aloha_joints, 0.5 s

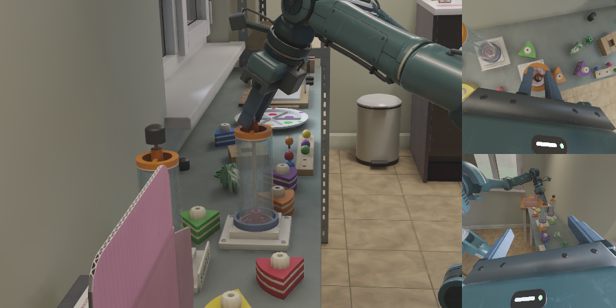R joints 43 32 -9 92 -59 87 -67, 468 -146 305, -7 99 -7, 95 9 30, 110. L joints 56 78 -39 109 -99 81 17, 484 396 211, 49 -9 -87, -17 -98 1, 23. Torso joints 328. Camera 115 1322 483, 38 -87 -32, -92 -39 -4
[0.983, 1.359, -0.678, 1.898, -1.729, 1.410, 0.297, 0.21, 0.743, 0.553, -0.156, 1.614, -1.024, 1.517, -1.178, 1.00, 0.328]

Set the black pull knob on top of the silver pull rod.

[1.032, 1.366, -0.645, 1.916, -1.693, 1.475, 0.311, 0.50, 0.742, 0.554, -0.155, 1.615, -1.023, 1.517, -1.177, 1.00, 0.328]
